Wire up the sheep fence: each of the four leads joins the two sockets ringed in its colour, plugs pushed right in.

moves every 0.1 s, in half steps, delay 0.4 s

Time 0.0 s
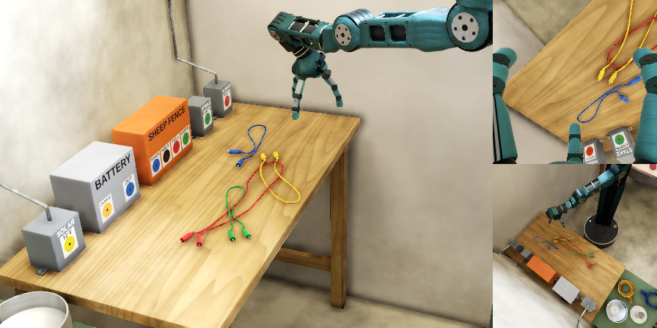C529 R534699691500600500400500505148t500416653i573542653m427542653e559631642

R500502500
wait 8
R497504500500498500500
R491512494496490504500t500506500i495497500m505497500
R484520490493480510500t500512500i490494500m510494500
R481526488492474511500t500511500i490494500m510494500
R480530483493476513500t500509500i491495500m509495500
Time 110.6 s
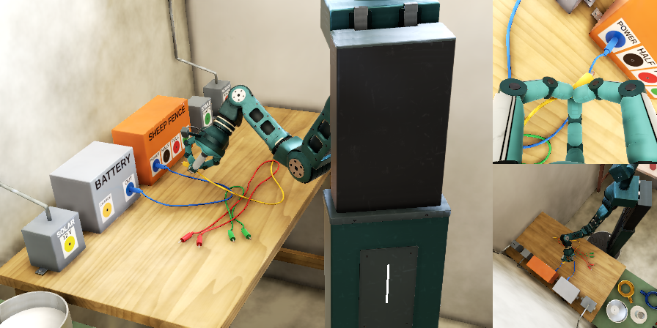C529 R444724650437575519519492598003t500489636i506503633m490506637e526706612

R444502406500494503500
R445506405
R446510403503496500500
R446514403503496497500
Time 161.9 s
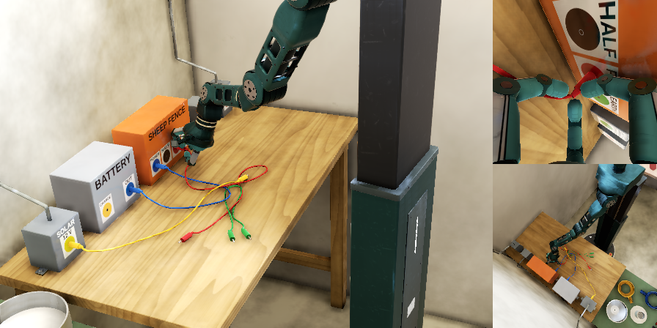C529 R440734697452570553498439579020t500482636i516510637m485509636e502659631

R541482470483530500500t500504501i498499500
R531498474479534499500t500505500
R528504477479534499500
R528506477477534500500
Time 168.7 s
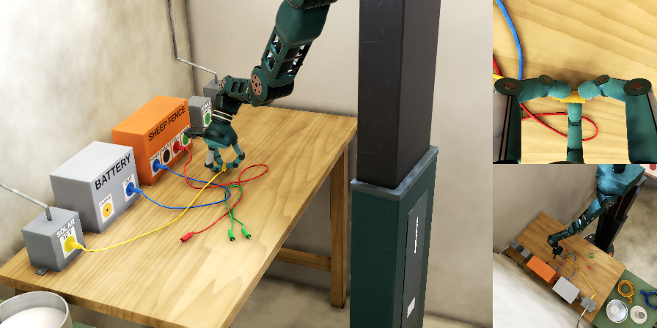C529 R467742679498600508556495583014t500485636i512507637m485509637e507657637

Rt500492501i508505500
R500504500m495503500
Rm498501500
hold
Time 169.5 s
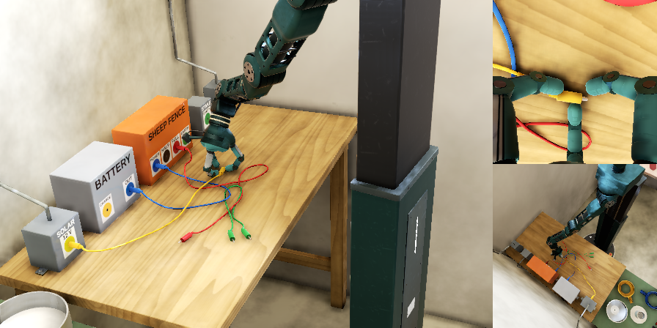C529 R466745680497600508552494585031t500476637i521512636m479512636e503652642

R499494501t500502500i499500500m501500500
R499480501t500504498i497498498m504498498
R499464499504506501500t500503500i498499500m502499500
R500452494509510503500t500501500i499499500m501499500
R500452489514514503500t500499501i501500501
R498468484518520504500t500500499i499500500m501499500
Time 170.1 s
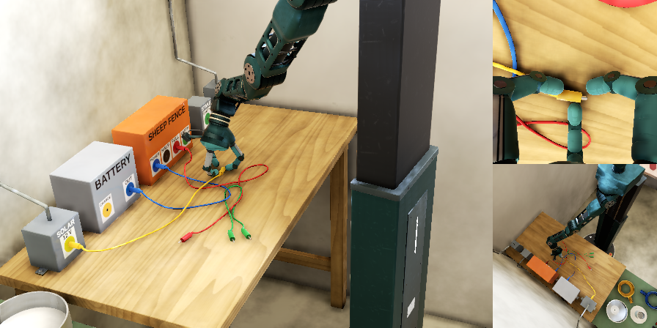C529 R466744680497600508552494585030t500477637i521512636m480512636e503652641

R500486480523524505500t500499500m500500501
R500498477524524507500t500500501i499500500
R501504476526524508500t500500501i500500501
R503502477526524508500
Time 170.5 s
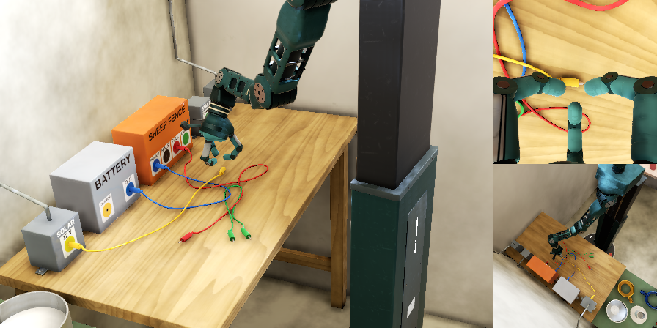C529 R466734679497599516558489580027t500478636i519511636m481511636e509661630

R503500477527526507500
R503498477527526507500
R503498477524524507500
R503498480520518508500
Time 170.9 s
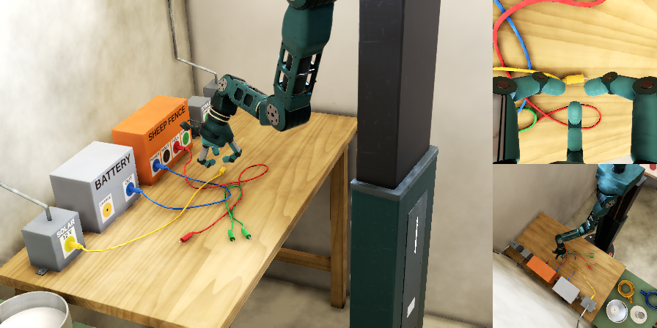C529 R466733675496594533572480566027t500478637i519511636m481511637e516669615

R503500486516512507500
R501502493509506503500
hold
hold
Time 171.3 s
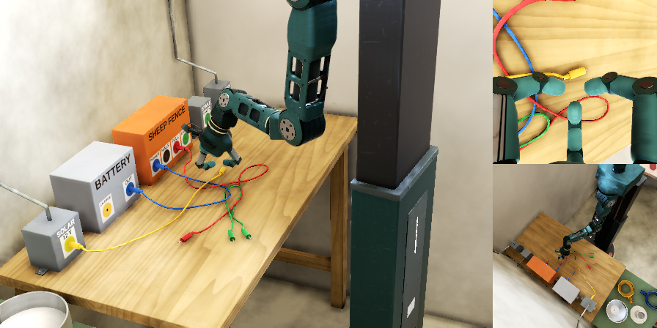C529 R466732671499587550584473548027t500478637i519511637m481511637e523672601

R497514506500516500500
R496524510500532500500t500502500i498499500m502499500
R493530510500538500500t500502499i497498498m503498498
R493530513500534500500t500502500i498499500m502499500
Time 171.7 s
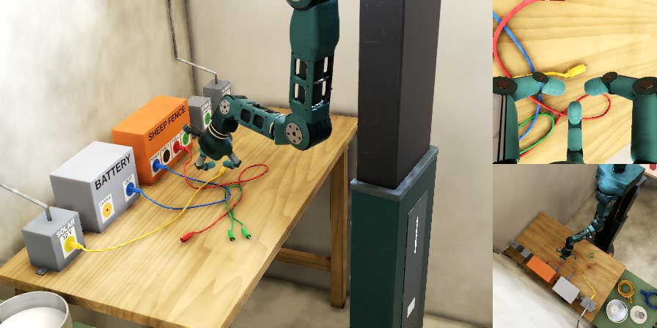C529 R467732670500584555586473543027t500478637i519511637m481511637e526673597

R499538518500522500500t500501499i499499499m502499499
R503542525t500502498i497498498m504498498
R507538521t500499500i499500500m501500500
R504528516t500501500i497498499m503499499
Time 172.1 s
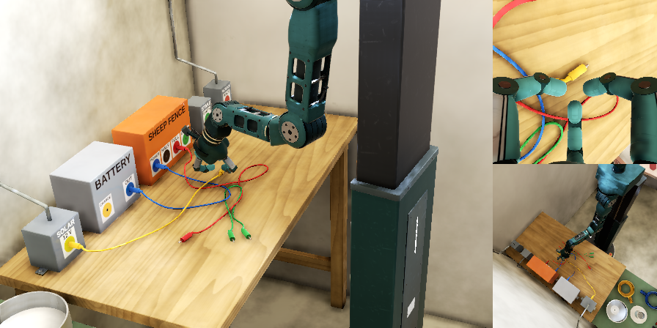C529 R466737672513584553594473521022t500480636i517510636m483510636e522672600

R503516508t500501501i500500501m500500501
R500506503t500501500i499500500m501499500
Rt500503499i496498498m504498498
Rt500505497i493496496m507496496
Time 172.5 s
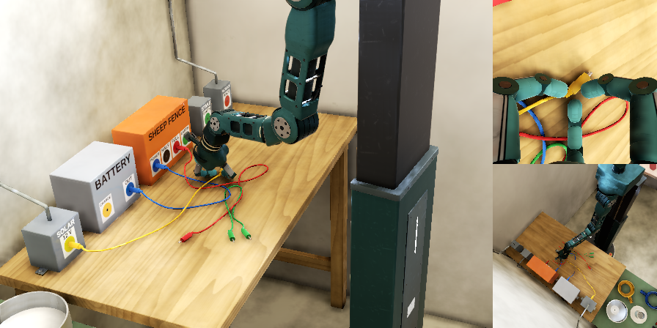C529 R467744676515584552595472517019t500481636i515509635m486508636e519671604

Rm507496496
Rt500504499
Rt500502500i499500501m502499500
Rt500503500
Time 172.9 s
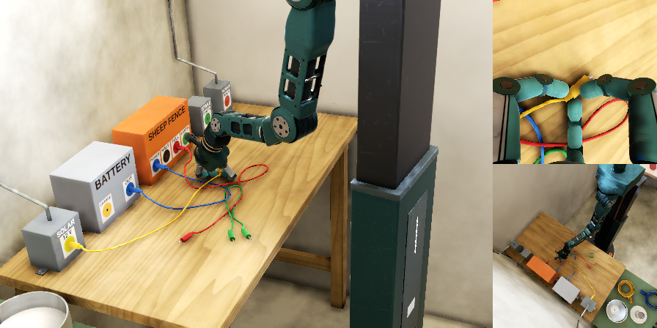C529 R467745676515584552595473517011t500484634i511507634m489506634e519671604

Rt500503499i499500501m503498499
Rt500504499
R501502501t500505497i497498499m505497497
R500494500i496498499m506497497
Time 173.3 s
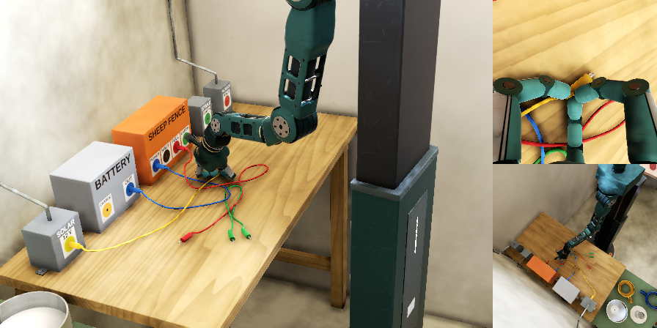C529 R467745676515584553595473517007t500485635i508505632m491505634e519671604

R499480496500498500500t500505497m505497497
R488456478501488501500t500504498i500500501m504497498
R477440458500478503500
R471446441500470503500t500505498i500500501
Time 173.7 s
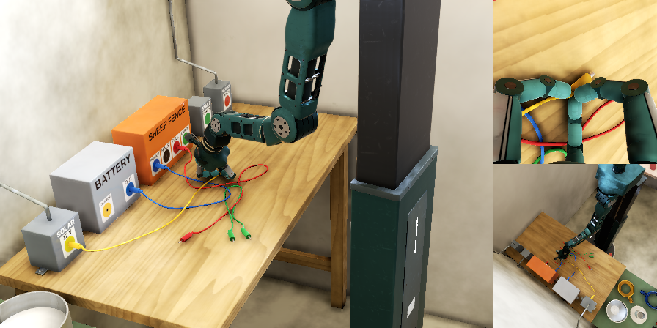C529 R467744676515584553595473517005t500486636i507504632m491505635e519671604

R467462434501466504500t500505497i499499500m506497497
R462474433503464503500t500506497i497499499m507496496
R457478435503464503500t500507496i497498498m508495495
R454484436503464503500i498499499m507496496
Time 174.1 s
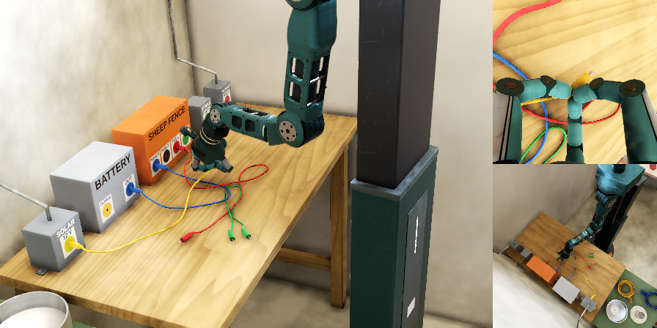C529 R464734670508584554593474528004t500486636i506504633m491505635e522672600

R453488437503462503500i497498498m508495494
R450490434503462503500t500505497i499500500m506497496
R448490433503464503500m505497497
R450490431501464501500t500504498i501500501
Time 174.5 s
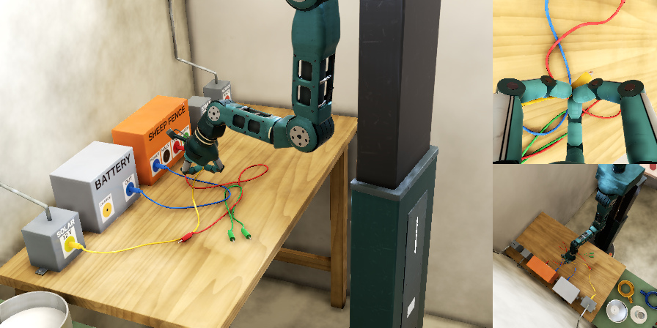C529 R455728656491583556583475550003t500487637i505503633m491505636e527673595

R448488433503464503500t500504497
R448488433501464504500t500505497i499499500m506496497
R451490436501464504500t500506496i498499499m507496496
R450496440503462503500
